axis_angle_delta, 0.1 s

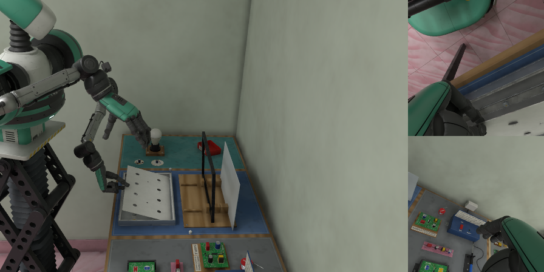R 423 -221 471, 0 0 -100, 100 0 0, 96, tips 15 -12 123, 21 106 124, 4 106 125, -13 107 122, -28 104 102. L 290 156 61, 92 26 -31, 23 30 93, 0, tips 16 -40 124, 18 -52 126, 6 -45 63, -10 -43 56, -22 -42 51. Base. Camera 779 -1264 1015, -12 89 -43, 98 17 7

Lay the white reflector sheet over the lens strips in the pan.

right position: 0.0 0.0 0.0
left position: 0.4 0.2 0.1; rotation: -0.30 0.95 0.00 8.6; thumb: 0.0 0.2 0.0; index: -0.1 -0.1 0.0; middle: 0.0 0.0 0.0; ring: 0.0 0.0 0.0; little: 0.0 0.0 0.0
base: 0.0 0.0 0.0
